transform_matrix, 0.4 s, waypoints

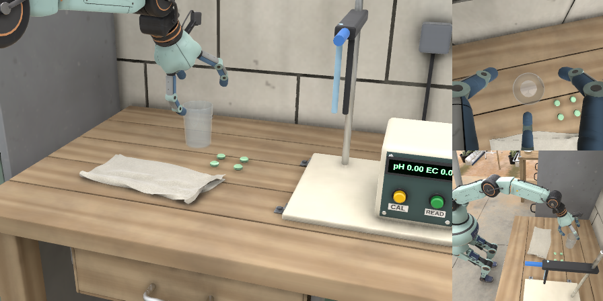R 776 -173 130, 56 -11 -82, -59 -76 -29, 104, tips 0 -60 147, 53 31 147, -52 30 146. Camera -298 -609 463, 88 30 -38, 32 -95 0
matrix: 0.589 -0.586 0.557 0.776 -0.644 -0.756 -0.115 -0.173 0.488 -0.291 -0.823 0.130; gripper: 0.104; thumb: 0.000 -0.060 0.147; index: 0.053 0.031 0.147; middle: -0.052 0.030 0.146

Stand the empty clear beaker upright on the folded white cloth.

matrix: 0.584 -0.591 0.556 0.776 -0.648 -0.752 -0.118 -0.173 0.488 -0.291 -0.823 0.073; gripper: 0.092; thumb: 0.000 -0.056 0.147; index: 0.046 0.026 0.147; middle: -0.044 0.025 0.146
